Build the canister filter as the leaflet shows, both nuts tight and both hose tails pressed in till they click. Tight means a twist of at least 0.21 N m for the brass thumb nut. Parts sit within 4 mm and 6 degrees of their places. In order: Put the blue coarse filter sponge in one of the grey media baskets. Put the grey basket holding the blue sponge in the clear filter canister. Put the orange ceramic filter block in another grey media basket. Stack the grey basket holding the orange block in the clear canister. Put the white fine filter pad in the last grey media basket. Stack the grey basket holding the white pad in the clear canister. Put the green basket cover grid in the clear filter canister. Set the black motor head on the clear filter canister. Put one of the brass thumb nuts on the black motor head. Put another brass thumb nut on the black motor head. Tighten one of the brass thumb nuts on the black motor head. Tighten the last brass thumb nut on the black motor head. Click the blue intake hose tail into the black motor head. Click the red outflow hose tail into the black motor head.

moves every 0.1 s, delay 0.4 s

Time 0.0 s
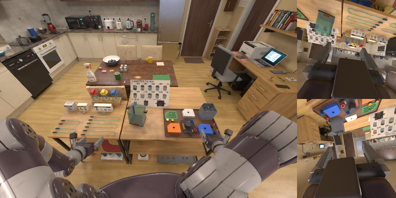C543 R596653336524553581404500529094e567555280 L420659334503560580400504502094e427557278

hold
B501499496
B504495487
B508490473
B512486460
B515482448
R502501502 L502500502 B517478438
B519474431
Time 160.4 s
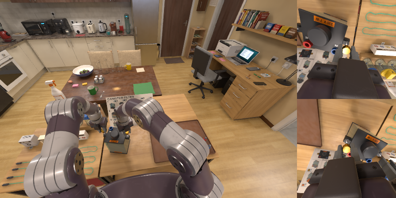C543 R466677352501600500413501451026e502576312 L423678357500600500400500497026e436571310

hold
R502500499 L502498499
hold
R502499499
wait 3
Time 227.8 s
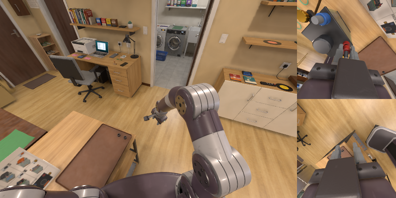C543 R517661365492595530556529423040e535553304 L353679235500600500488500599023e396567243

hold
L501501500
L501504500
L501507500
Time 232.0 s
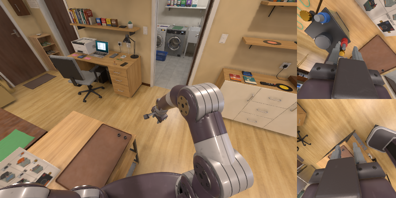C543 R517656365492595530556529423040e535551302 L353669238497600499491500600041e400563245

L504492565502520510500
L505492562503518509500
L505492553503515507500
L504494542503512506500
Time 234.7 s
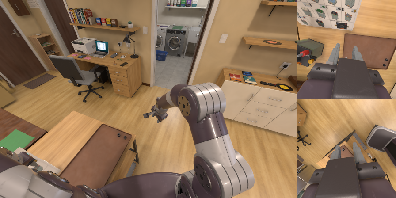C543 R517655365492595530556529423040e535550301 L356656293471595511544503590041e417551268

done
